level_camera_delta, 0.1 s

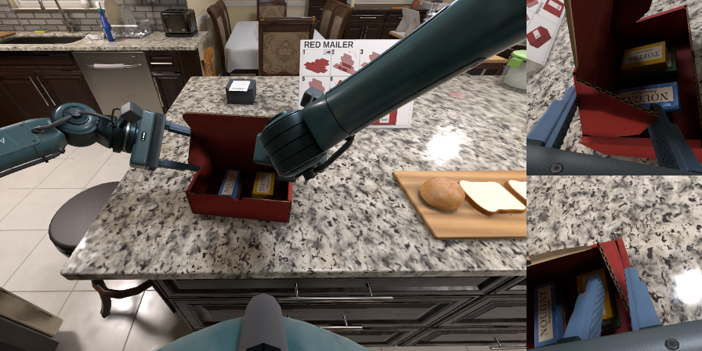R 52 283 367, 9 67 74, 98 6 -17, 22. L -151 296 409, 84 47 27, -8 60 -80, 65. Base. Head 0 42. Camera 1349, 0 67 74, 100 0 0

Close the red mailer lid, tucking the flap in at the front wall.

R500480487500500499508 L500501499499500500494
